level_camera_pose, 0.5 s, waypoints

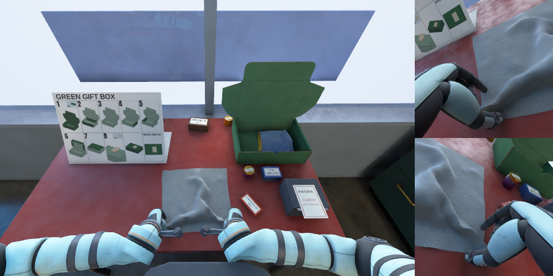R 68 652 206, -18 98 1, 43 7 90, 26, tips 13 13 104, 13 66 105, 5 37 62. L -138 652 206, 25 97 3, 41 -7 -91, 26, tips 13 -13 104, 13 -66 105, 5 -37 62. Base. Head 0 45. Camera 1470, 0 74 68, 100 0 0
R517663302482598501543507590026t500500500i500500500m500500500 L465663301525597503541493409026t500500500i500500500m500500500 B500500500 E500500

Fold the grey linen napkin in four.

R518663301482598501543507590026 Li500501499m500500499
